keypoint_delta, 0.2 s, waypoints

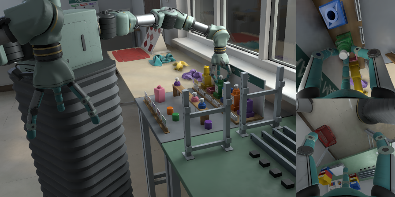R -231 287 632, 0 100 0, 65 0 76, 142, tips 0 -82 147, 71 41 147, -71 41 147. L 336 522 1482, 0 100 0, -90 0 -44, 23, tips 0 22 146, 14 -20 145, -10 -5 143. Base. Camera 620, -3 37 93, 100 9 0

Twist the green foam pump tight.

R500500500501500499501500499 L500478498496500497504500500t500502499i503499500m498501499 B500500500
